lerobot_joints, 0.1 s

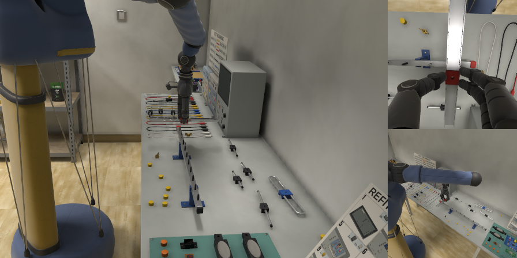R joints 84 92 -115 129 -65 -19 69, 379 -549 148, 0 0 -100, 59 81 0, 26, tips 0 -24 176, 15 24 178, -15 24 178. Torso joints 903. Base. Camera -606 -1659 676, 64 68 -37, 74 -67 6
{"j1.pos": 83.5, "j2.pos": 91.5, "j3.pos": -114.9, "j4.pos": 128.9, "j5.pos": -64.8, "j6.pos": -19.3, "j7.pos": 69.5, "grip.pos": 17, "thumb_x.pos": 0.0, "thumb_y.pos": -24.3, "thumb_z.pos": 175.9, "index_x.pos": 15.2, "index_y.pos": 24.0, "index_z.pos": 177.6, "middle_x.pos": -15.2, "middle_y.pos": 24.0, "middle_z.pos": 177.6, "t1.pos": 902.8, "forward.pos": 0.0, "left.pos": 0.0, "turn_left.pos": 0.0}

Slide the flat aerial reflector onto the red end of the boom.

{"j1.pos": 81.2, "j2.pos": 90.2, "j3.pos": -116.3, "j4.pos": 129.0, "j5.pos": -61.7, "j6.pos": -21.1, "j7.pos": 68.0, "grip.pos": 7, "thumb_x.pos": 0.0, "thumb_y.pos": -0.5, "thumb_z.pos": 166.3, "index_x.pos": 15.2, "index_y.pos": 5.4, "index_z.pos": 171.0, "middle_x.pos": -15.2, "middle_y.pos": 5.5, "middle_z.pos": 171.1, "t1.pos": 902.8, "forward.pos": 0.1, "left.pos": -0.1, "turn_left.pos": 0.0}
